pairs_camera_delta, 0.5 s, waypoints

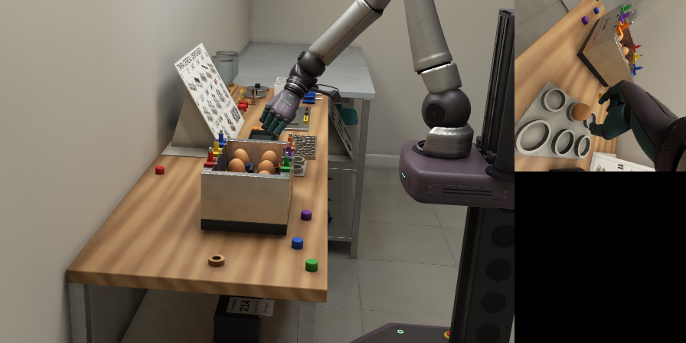R 39 -83 1796, -44 81 40, -27 31 -91, 28, tips 15 17 124, 15 77 126, 7 43 74, -10 41 66, -22 39 59. Base. Camera 593, 3 -94 -33

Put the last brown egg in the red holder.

position x=-2 y=+44 z=+13 rotation rx=+0.0 ry=-0.5 rz=-0.2 grip=+2 thumb thumb_x=+0 thumb_y=-2 thumb_z=+0 index index_x=+0 index_y=+1 index_z=+0 middle middle_x=+0 middle_y=+0 middle_z=-1 ring ring_x=+0 ring_y=+0 ring_z=+0 little little_x=+0 little_y=+0 little_z=-1 | base forward=+0 left=+0 turn_left=+0.0
